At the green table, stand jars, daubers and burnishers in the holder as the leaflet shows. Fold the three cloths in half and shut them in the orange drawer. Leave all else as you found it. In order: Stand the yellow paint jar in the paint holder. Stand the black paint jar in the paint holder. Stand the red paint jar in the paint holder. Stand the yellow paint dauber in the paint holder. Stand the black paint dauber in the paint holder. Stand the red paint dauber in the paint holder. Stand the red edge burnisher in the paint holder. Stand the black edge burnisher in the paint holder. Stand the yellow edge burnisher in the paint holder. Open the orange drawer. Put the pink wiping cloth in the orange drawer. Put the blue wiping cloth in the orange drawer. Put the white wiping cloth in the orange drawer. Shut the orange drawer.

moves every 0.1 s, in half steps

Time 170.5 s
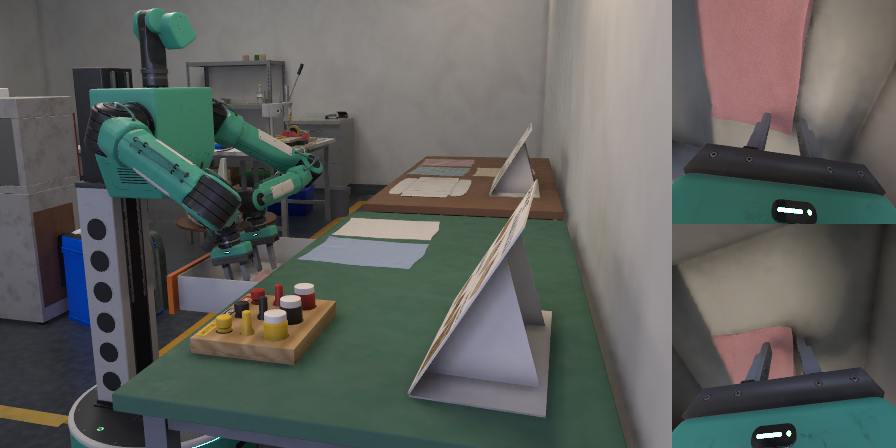C512 R430641672520598494406521527037e431562587 L445641720520598494406521528038e470575807

R498498499
hold
L498498499
R498496499 L498496499
R498492499 L498492499501500503500
R497484501502500501500e505484499 L497484501
R497478501502500504505e505480496 L497478501501500503500
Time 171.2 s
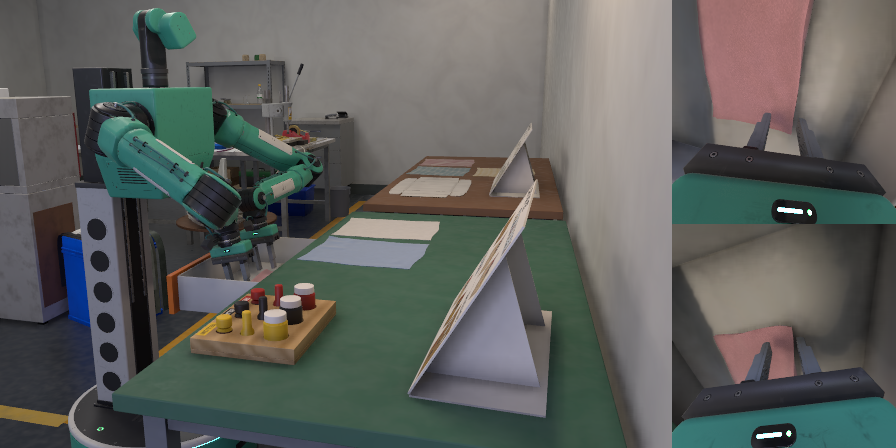C512 R430639672520598494406520527037e431561587 L445640720519598494406520528038e471574807

R498468499501500505500 L500468500501500505500
R500462500502500508500 L500460500504500509503
R503452499504500509500 L500454500505500510500
R503446499504500512500 L503448499504500512504
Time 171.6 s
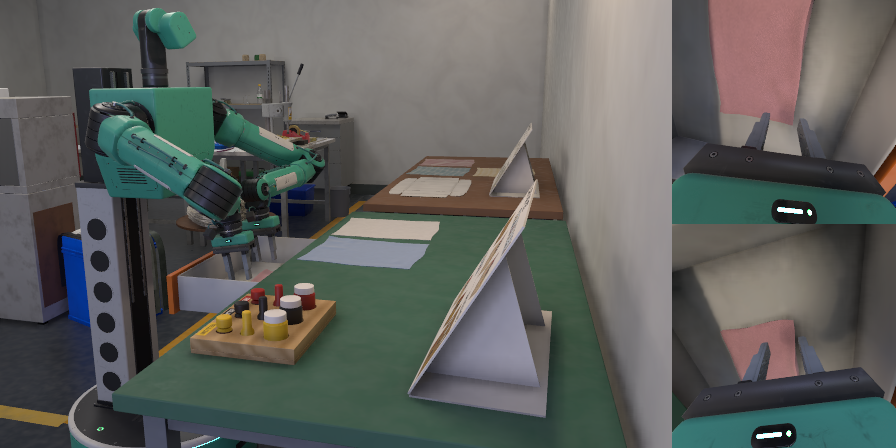C512 R430632672514599496405515527042e432555585 L445632720513599496405514528041e473570807

R504444498503502514500 L505444499504500512500
R505444499503500514505 L505442499504500512500
R505448499504500512500 L504448498504500512500
R503456499503500511500 L503458499504500512500
